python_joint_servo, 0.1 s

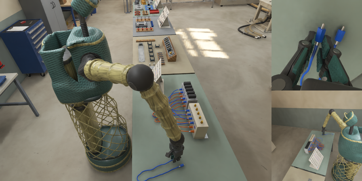R joints 128 48 -13 101 -46 -17 -18, 577 -643 46, 7 1 -100, 25 -97 1, 15. Torso joints 835. Base. Camera 307 -1196 1141, 4 76 -65, 99 -10 -5
arm.servo_j([2.234, 0.833, -0.225, 1.757, -0.799, -0.302, -0.310])
arm.gripper.move(0.015)
torso.move(0.835)
base.move(0.000, 0.000, 0.000)

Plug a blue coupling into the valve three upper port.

arm.servo_j([2.377, 0.800, -0.329, 1.851, -0.780, -0.312, -0.287])
arm.gripper.move(0.000)
